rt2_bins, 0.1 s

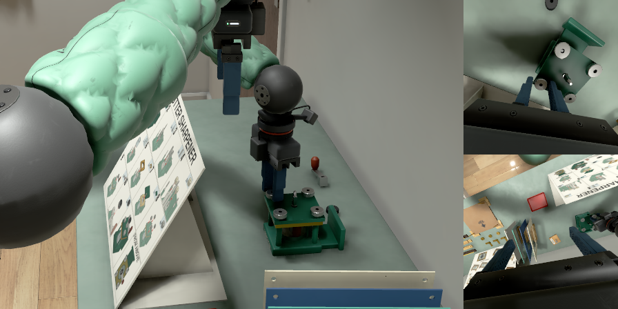R 722 -85 443, 0 0 -100, 0 100 0, 110. L 837 229 98, 0 0 -100, 35 -94 0, 32. Camera 646 -1041 845, 8 88 -46, 100 -7 2

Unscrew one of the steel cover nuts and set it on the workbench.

0 128 128 128 128 128 128 0 128 128 128 128 128 87 182
